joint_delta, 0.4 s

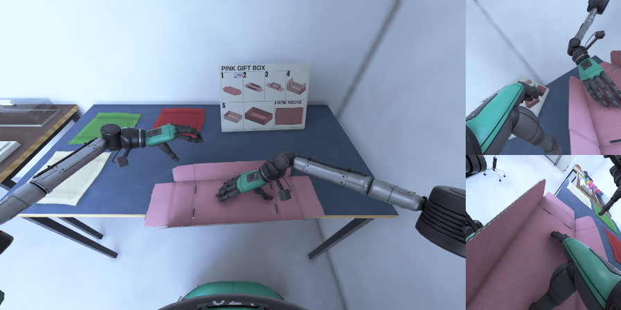R joints 54 38 -79 88 91 -51 -54, 415 -50 -5, -5 0 -100, 0 100 0, 96, tips 16 -37 105, 26 140 102, 5 151 105, -17 141 102, -31 125 84. L joints 42 47 -47 75 133 -55 -87, 540 160 130, 17 -56 -81, -26 77 -58, 96, tips 16 12 123, 21 -105 125, 4 -106 126, -13 -107 122, -28 -104 102. Torso joints 302. Base. Head 0 44. Camera 111 0 576, 67 0 -74, 0 -100 0

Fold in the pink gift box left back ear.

R500497496496496499503500t500501501i500500500m499496504r500500500l500500500 L554396505279518298371500t500500500i500499500m500500500r500500500l500500500 B500500500 E501499
